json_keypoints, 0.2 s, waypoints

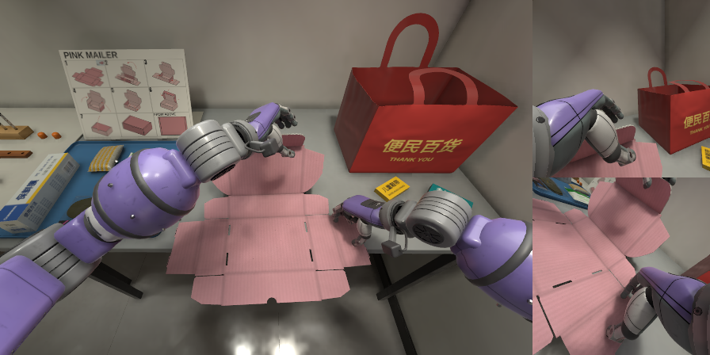R 429 -205 777, -2 4 -100, 88 47 0, 38, tips 17 10 124, 15 82 125, 6 44 74, -10 40 66. L 551 -55 977, 31 -61 -73, -90 5 -43, 60, tips 15 -9 124, 21 -84 125, 4 -84 125, -12 -85 122. Base. Head 0 49. Camera 177 0 1264, 66 0 -75, 0 -100 0
{"right": {"points": [431.4, -209.8, 896.7, 403.5, -218.4, 776.8, 454.2, -191.0, 776.9], "thumb": [16.8, 10.4, 124.2], "index": [15.3, 82.4, 125.0], "middle": [6.1, 43.7, 74.3], "ring": [-10.1, 40.0, 65.9]}, "left": {"points": [513.5, 18.3, 1064.2, 514.6, -52.4, 959.4, 586.8, -56.8, 993.6], "thumb": [15.1, -9.3, 124.2], "index": [20.7, -84.2, 125.4], "middle": [4.3, -84.3, 125.2], "ring": [-12.3, -85.0, 121.6]}, "base": [0.0, 0.0, 0.000], "head": [-0.001, 0.849]}

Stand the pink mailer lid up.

{"right": {"points": [430.1, -210.2, 888.0, 401.7, -218.6, 768.5, 450.6, -192.2, 767.9], "thumb": [18.6, 11.3, 124.5], "index": [15.3, 79.4, 125.0], "middle": [6.1, 43.7, 73.8], "ring": [-10.1, 40.2, 65.6]}, "left": {"points": [510.5, 26.3, 1073.3, 511.4, -44.4, 968.3, 584.0, -48.8, 1002.7], "thumb": [15.1, -9.1, 124.3], "index": [20.7, -84.4, 125.4], "middle": [4.4, -83.8, 125.2], "ring": [-12.2, -85.1, 121.6]}}
